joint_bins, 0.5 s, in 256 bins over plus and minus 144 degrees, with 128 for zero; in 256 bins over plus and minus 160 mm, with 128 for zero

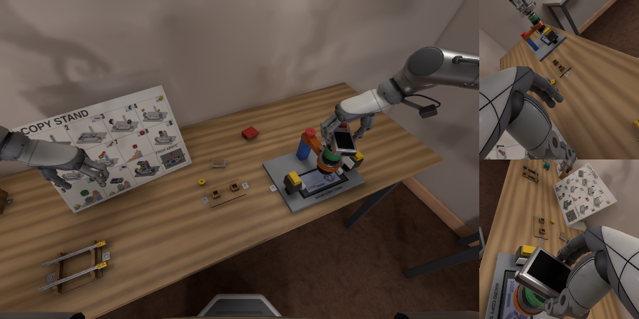R joints 69 81 -72 113 121 -52 -51, 558 -289 232, 0 0 -100, 9 100 0, 52, tips 13 16 134, 26 85 135, 7 85 135, -11 47 60. L joints 29 101 -46 122 126 -46 -63, 435 413 188, 0 0 -100, -23 97 0, 72, tips 11 -7 134, 25 -95 136, 7 -95 135, -11 -43 71. Torso joints 787. Base. Head 0 52. Camera 130 0 679, 62 0 -79, 0 -100 0

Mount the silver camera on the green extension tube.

128 128 128 128 128 128 128 93 127 128 128 128 128 128 128 128 128 128 128 128 128 128 128 128 128 128 128 177 128 128 128 128 128 128 128 128 128 128 128 128 128 128 128 128 128 128
